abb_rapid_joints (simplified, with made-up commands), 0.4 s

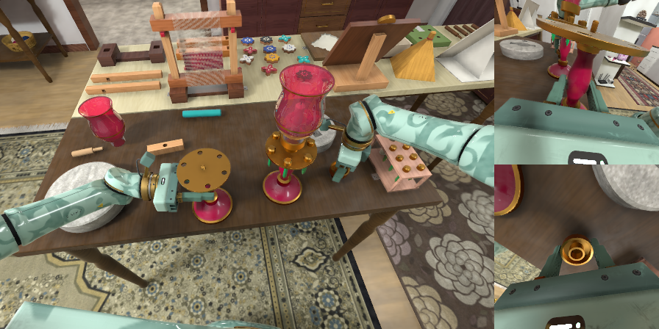R joints 77 24 -98 58 -120 80 -60, 570 -210 30, 0 0 -100, 96 -28 0, 53. L joints 30 49 -57 86 -42 58 -131, 427 136 97, 16 -98 -11, -99 -16 0, 39. Torso joints 347. Base. Camera 136 9 599, 59 7 -80, 12 -99 0
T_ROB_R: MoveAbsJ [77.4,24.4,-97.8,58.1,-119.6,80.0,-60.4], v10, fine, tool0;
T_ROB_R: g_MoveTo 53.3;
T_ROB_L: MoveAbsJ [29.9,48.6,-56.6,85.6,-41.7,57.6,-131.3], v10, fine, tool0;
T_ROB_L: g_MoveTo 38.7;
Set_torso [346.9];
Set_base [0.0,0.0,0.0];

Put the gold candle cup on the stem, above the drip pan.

T_ROB_R: MoveAbsJ [78.2,24.9,-97.9,59.2,-119.6,80.7,-60.2], v20, fine, tool0;
T_ROB_R: g_MoveTo 43.2;
T_ROB_L: MoveAbsJ [30.0,48.5,-56.6,85.5,-41.7,57.6,-131.3], v10, fine, tool0;
T_ROB_L: g_MoveTo 28.0;
Set_base [0.1,0.1,0.0];
